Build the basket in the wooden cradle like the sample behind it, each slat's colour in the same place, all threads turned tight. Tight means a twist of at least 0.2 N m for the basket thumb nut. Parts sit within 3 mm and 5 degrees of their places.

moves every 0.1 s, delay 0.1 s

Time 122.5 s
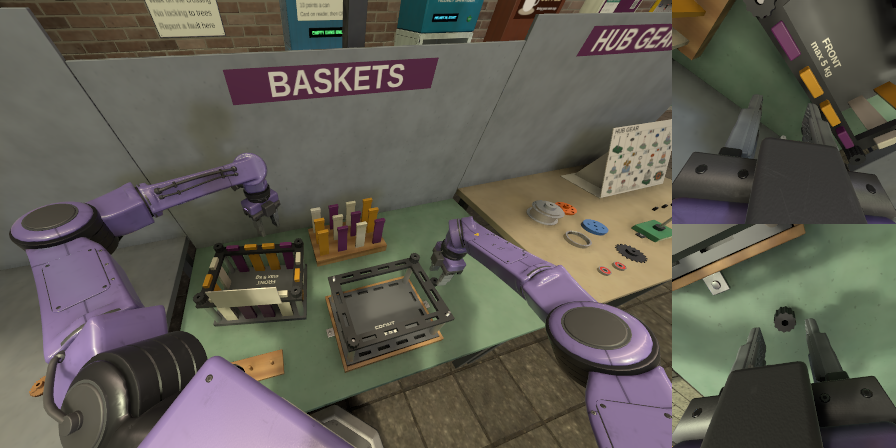C545 R586667353500600500489500599046e587582274 L445633377500600499438500422046e394569312

L445506512500475500500
L445508510500475501500
L445510509500475501500
L447514509500475501500
L449520508500475501500
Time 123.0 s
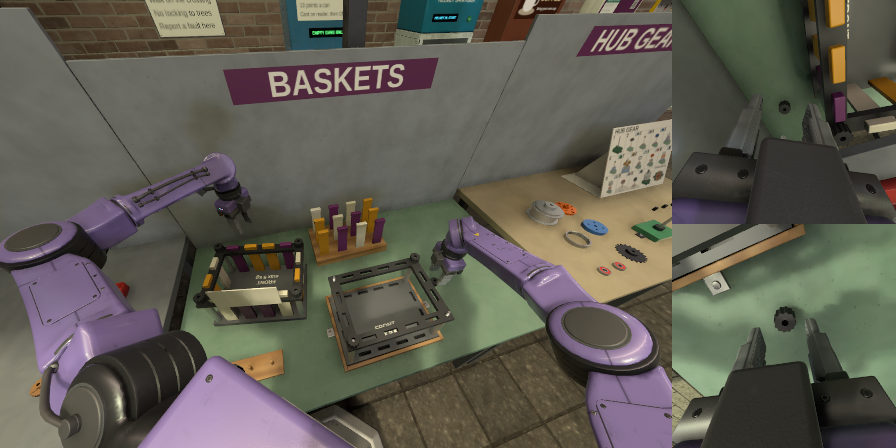C545 R586667353500600500489500599046e587582274 L420637382501600499473500404046e388575305

L452530508500476501500
L457540507500477501500
L467551505501481501500
L477559504501486501500
L488557502e509501514
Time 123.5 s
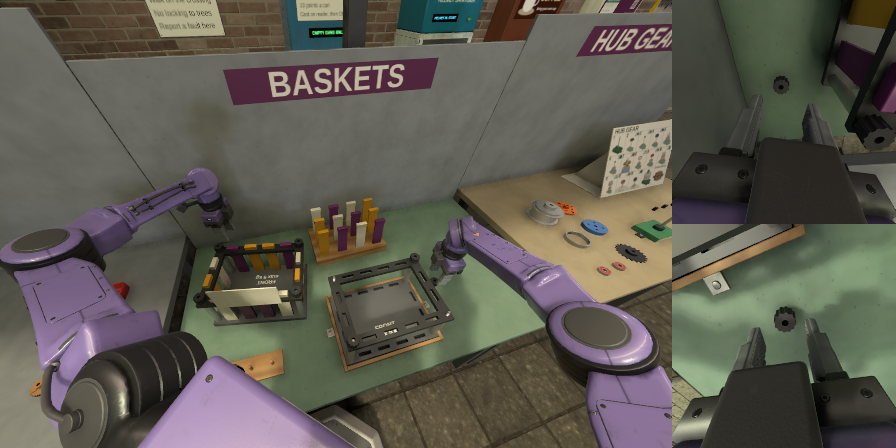C545 R586666353500600500489500599046e587582274 L404654385500600499503499400046e389576306

L495549501e510501514
L499532500
hold
hold
hold
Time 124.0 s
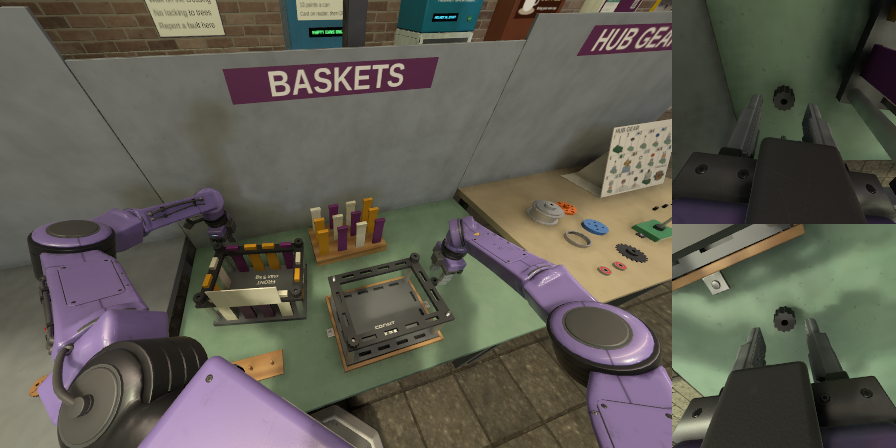C545 R586666353500600500489500599046e587582274 L402666385500600500506500400046e392576310

hold
hold
R500512501 L498511500
R500523501 L496522499
R500531501 L496530499
R500529501 L497529500
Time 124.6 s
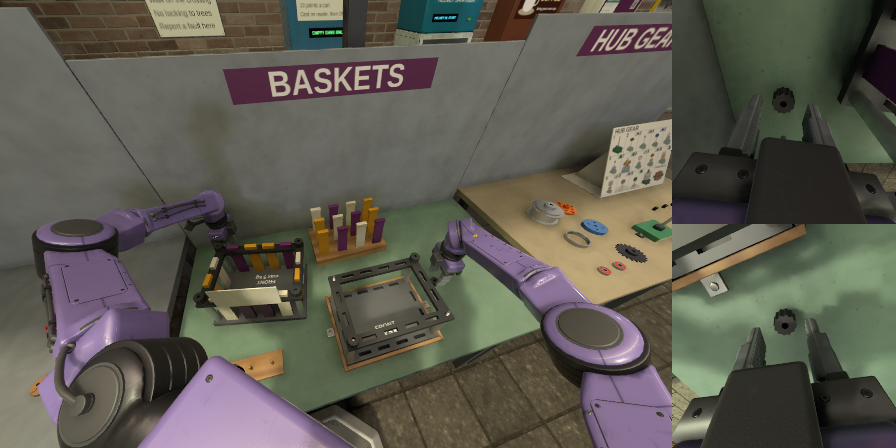C545 R586669353500600500489500599046e585584275 L402669385500600500506500400046e393576311

R500520500 L499520500
hold
hold
R500501500
hold
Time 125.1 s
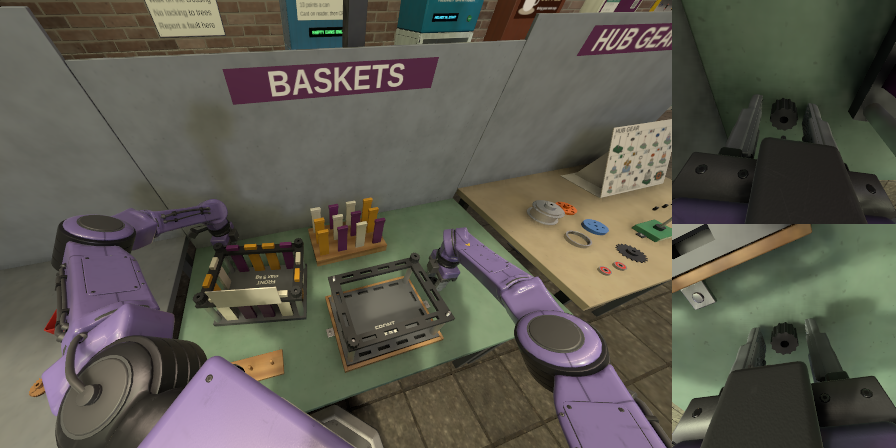C545 R586677353500600500489500599046e581591275 L401677385500600500506500400046e396577314

R500501500500500500460 L500500500500500500460
R500500500500500500460 L500500500500500500460
R501499500500500500460 L500500500500500500460
R501499500500500500490
R500499500500500500490 L500500500500500500460
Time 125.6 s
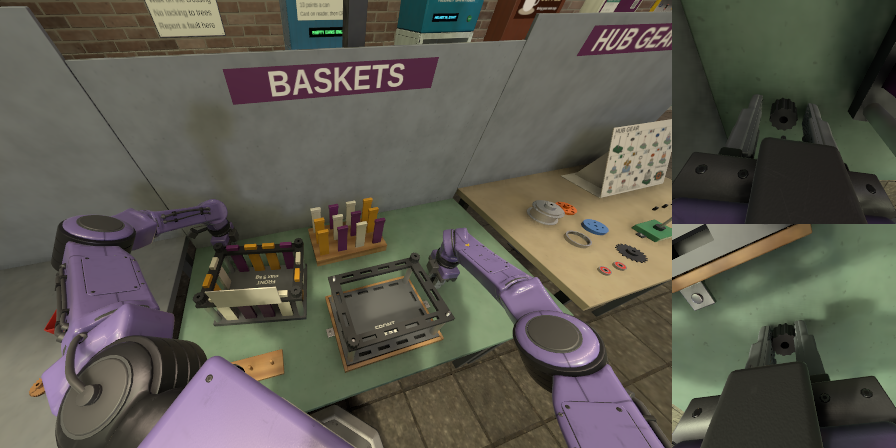C545 R586677353500600500489500599025e581591275 L401677385500600500506500400042e396577314

R500500500500500500490 L500500500500500500490
L500500500500500500490
L500500500500500500490
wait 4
R499487499500497500500 L501484500500499500500
R499475497500492500500 L503468500500498500500
R499465495500486500500 L511450500500494500500
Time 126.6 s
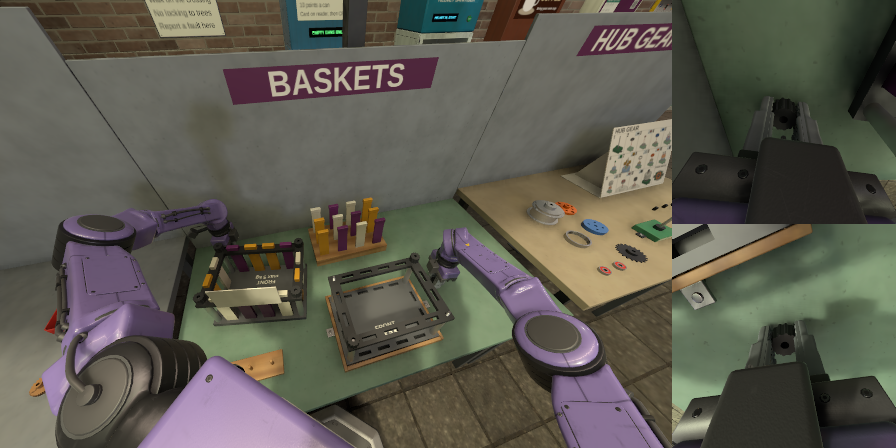C545 R586677353500600500489500599025e581591275 L401676385500600500506500400024e396577314

R497464490500481500500 L520441499500489500500
R496466488499478500500 L534440500500483500500
R495468487499477500500 L544445502500479500500
R495470486499476501500 L555454503500477500500
R495470484500476501500 L562461503499476500500e512487514
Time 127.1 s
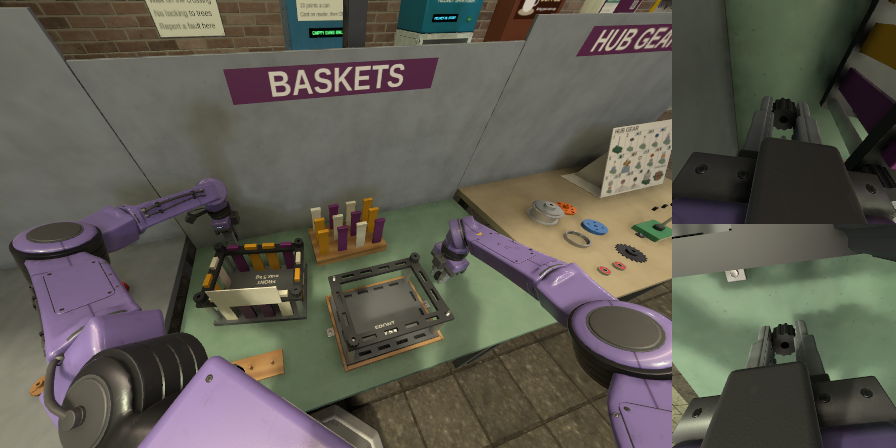C545 R585661350501600500461500592025e593574272 L412653386500600501526501403024e391574308

R494471482500476501500 L567468501499476500500e518483519
R494472481500476500500 L569474499499476500500
R493473480499477500500 L570476496500476499500
R493474479499477500500 L569477492500476499500
R492475478499476500500 L568477486500476499500
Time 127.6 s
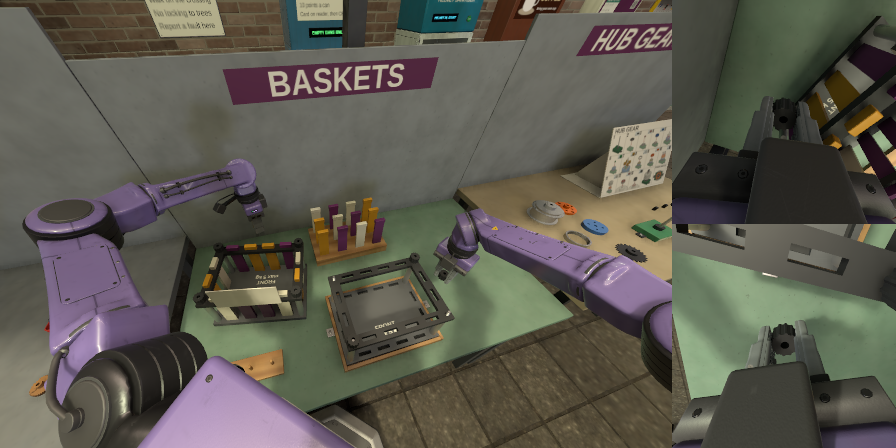C545 R582650342500600500432500573025e600563265 L440640386500600500557500418024e399565316

R492476477500476500500 L566476480500476500500
R492476476500476500500 L563476473500476500500e519479509
R492477475500477500500 L560476466500476500500
R491477475499476500500 L557476460500475499500
R491477475499476500500 L553477455500475499500
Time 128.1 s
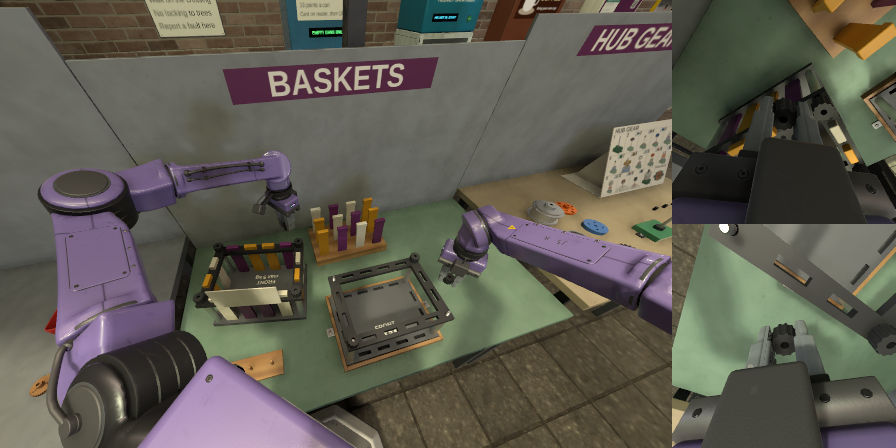C545 R579640333501600501411500546025e605554258 L466630376499600500581501442024e407556320

R491477476499476500500e507480482 L549477451500476499500
R491478475499477500500e506481482 L545479447500476499500
R491479475499477500500e506482481 L543480444499476500500
R491479474499477501500e507484480 L541484442499476500500
R490480472500477501500 L540493442499479500500
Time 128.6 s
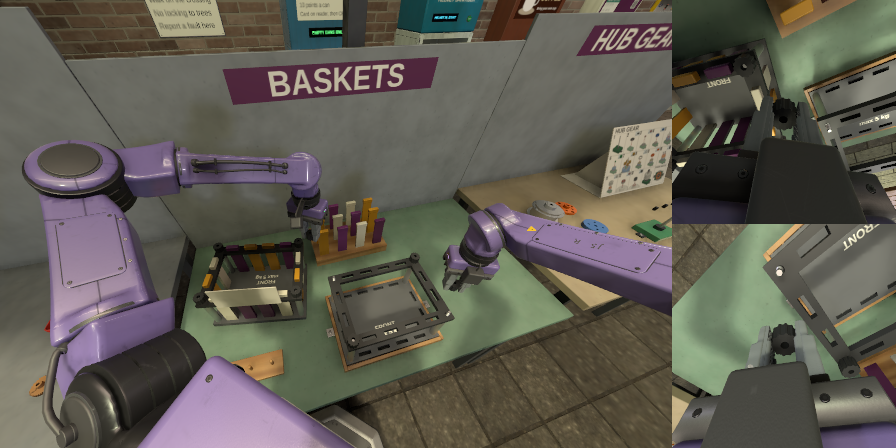C545 R575630322501600500401501514025e608546250 L486621355500600501596500473024e414544319

R490483471500479501500 L537504446499483499500e525479500
R491493474500485500500 L528517459500489499500e522489505
R493503480499491500500 L518525474500493499500e517499508
R495508489 L509522488
hold
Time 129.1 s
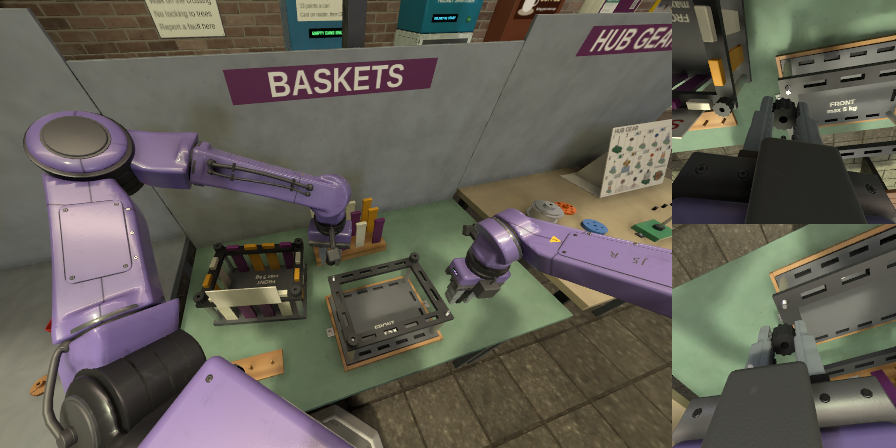C545 R571626313500600500400500491025e610543245 L498624338499600501600501492024e422539320

R499502499
L500501499
hold
hold
R501510499 L500510500
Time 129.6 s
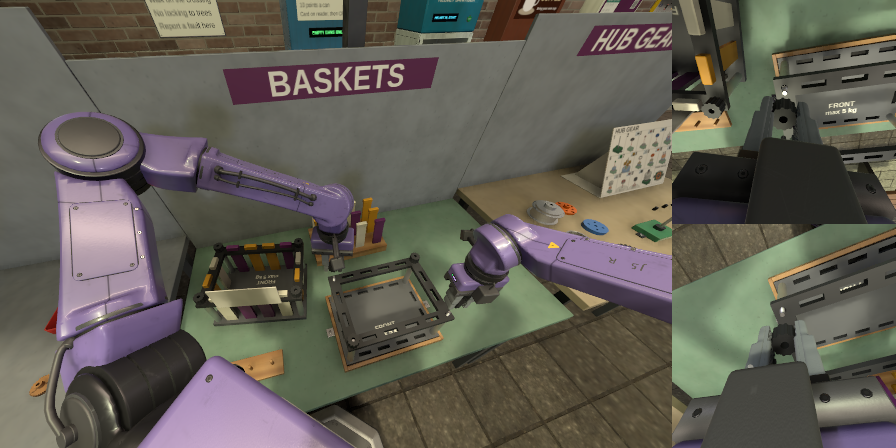C545 R571628311500600500401500490025e611543244 L499628336500600501600500493024e424539320

R501519499 L501519499
R501525498 L501524499
R501524498 L502523499
R500520498 L501520499
R500516499 L500516499e503508506
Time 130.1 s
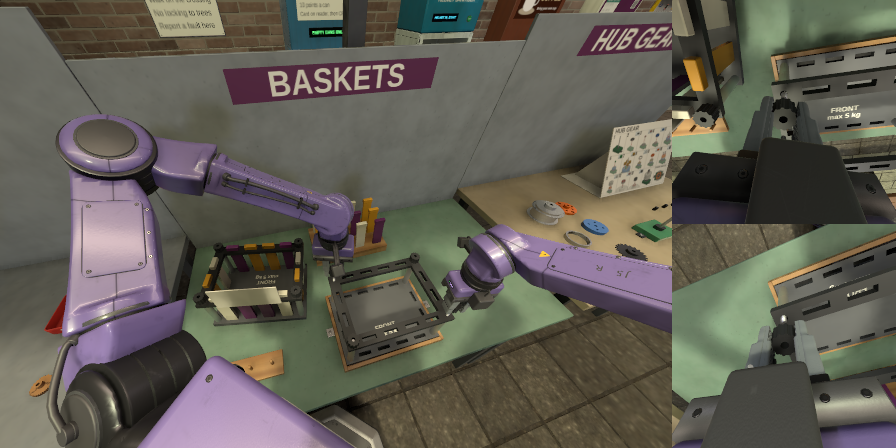C545 R571634311500600499401500490025e611546245 L499634336500600500600500493024e426541322

R500510500 L499510499
L499505500
R500502500
hold
hold
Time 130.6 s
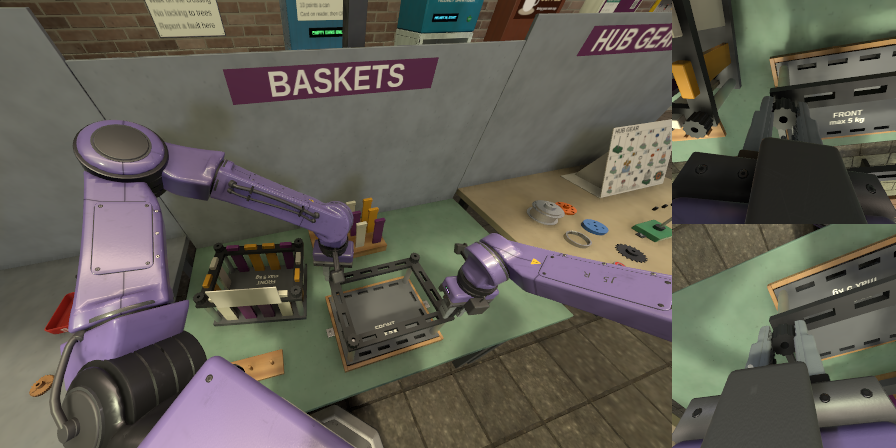C545 R571639311500600500401500490025e612548247 L499639336500600500600500493024e427543324

R500503500 L500503500
R500506500500502500500 L500506500500504500500
R500506500500512500500 L500506500500522500500
R500504500500524500500 L500504500500543500500e493515505
R500501500500534500500 L500501500500558500500e490519506
R499500500500538500500 L500501500500565500500
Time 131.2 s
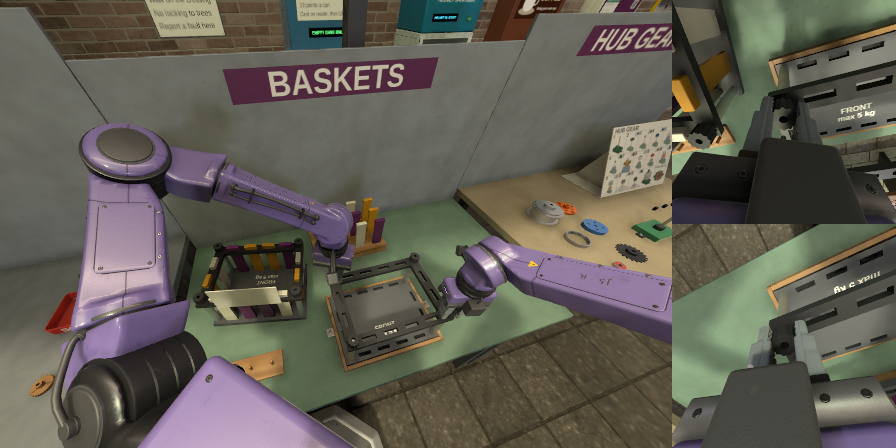C545 R571640311500600500400500505025e612549247 L499640336500600500594500465024e425547325

R499500500500539500500 L500501500500567500500e490520505
R500500500500539500500 L500501500500568500500
R500500500500539500500 L500501500500569500500e492520504
R500500500500539500500 L500501500500569500500
R500500500500539499500 L500501500500568500500e495519504
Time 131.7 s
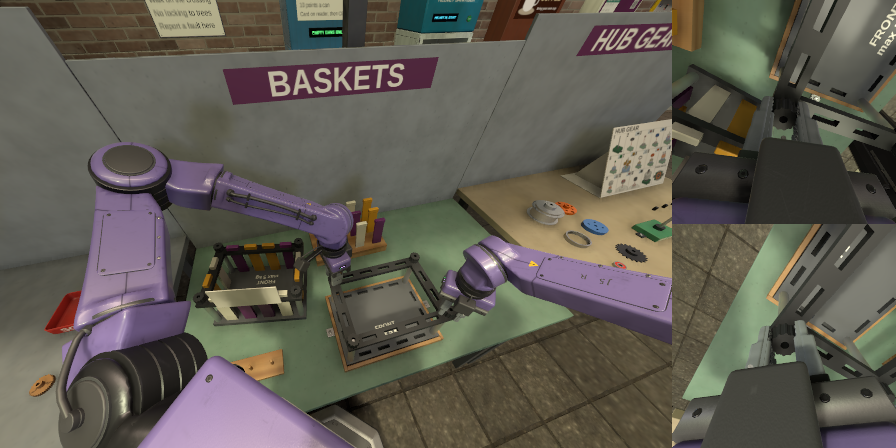C545 R571640311500600500418500557025e612549247 L499640336500600500526500403024e422554327

R500500499500539499500 L500501500500568500500
R500500499500539499500 L500501500500568500500
R500500499500539499500 L500501500500568500500e496514502
R500500499500539499500 L500501500501568500500
R500500500500540499500 L500500500501568500500e497515502
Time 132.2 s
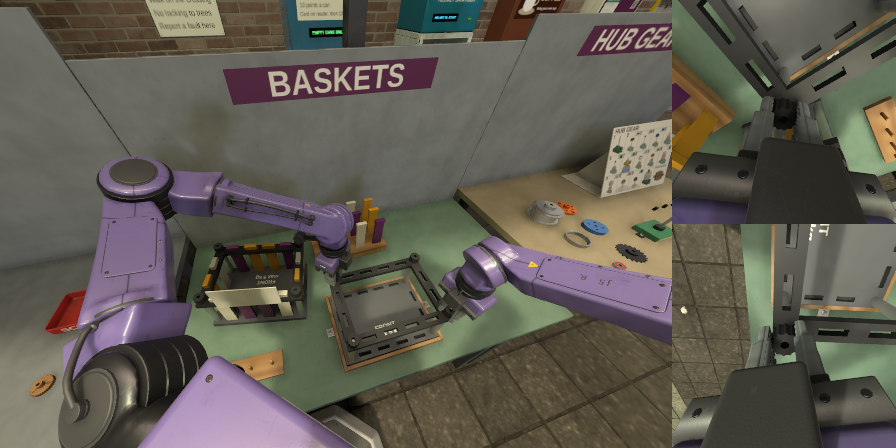C545 R571640311500600500456500590025e612549247 L499640336500600500442500418024e420559328

R500500500500540499500 L500500500500568500500
R500500500500539499500 L500500500500568500500
R500500500500539499500 L500500500501568500500e497513501
R500500500500539499500 L501500500501569500500
R500500500499539499500 L501500500500569500500
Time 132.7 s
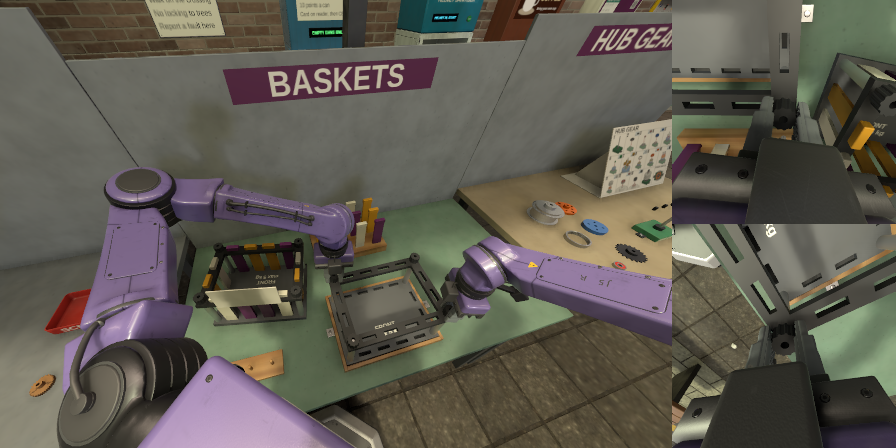C545 R571640311500600500517500599025e612550247 L499640336500600500401500511024e418565328

R500500500499539499500 L501500500500568500500e497512501
R500500499499539499500 L501500500500568500500
R500500499499539499500 L501500500500568499500
R500500499499539499500 L500500500500568499500
R500500500500537500500 L500500500500565499500e498511500
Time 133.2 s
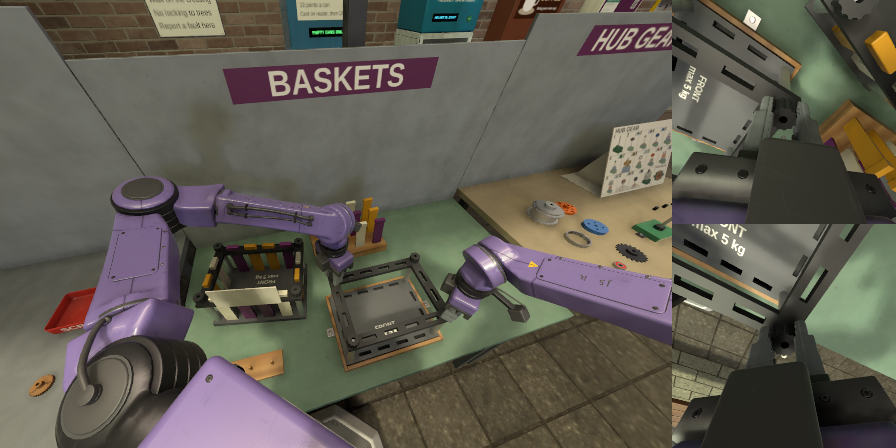C545 R571640311500600500562500578025e612550247 L499640336500600500445500584024e418568329

R500500500500527500500 L500500500500547500500
hold
hold
hold
hold
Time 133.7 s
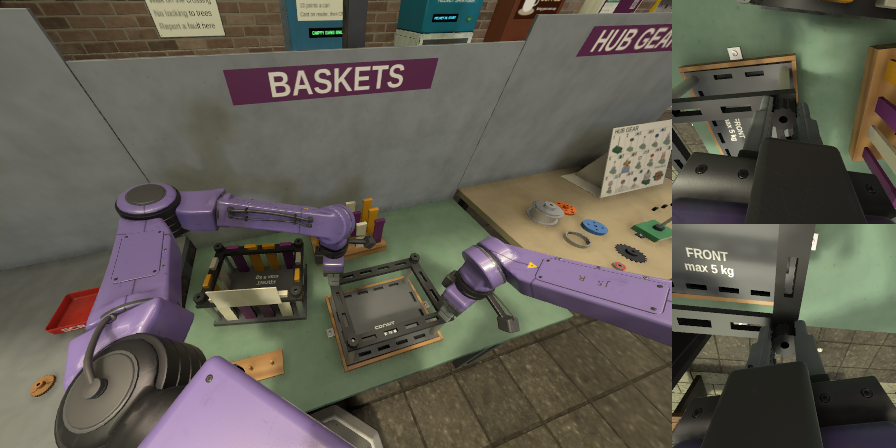C545 R571641311500600500585500552025e613550247 L499641336500600500502500600024e417572329

hold
R499500500500500500513 L500500500500500499513
hold
hold
hold
R501500499500488500500 L500500499500488500500
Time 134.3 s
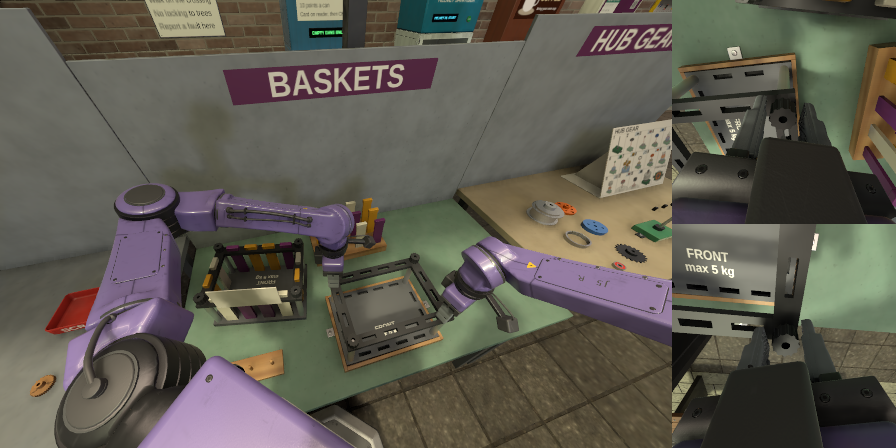C545 R571641311500600500585500552038e613550247 L499641336501600500503500600037e417572329

R501500499500466500500 L500500499500466500500
R501499500500445500500 L501500499500446500500
R500499500500433500500 L501499500500434500500e503491500
R500499500500429500500 L500499500500430500500
R500499500500428500500 L500499500500429500500
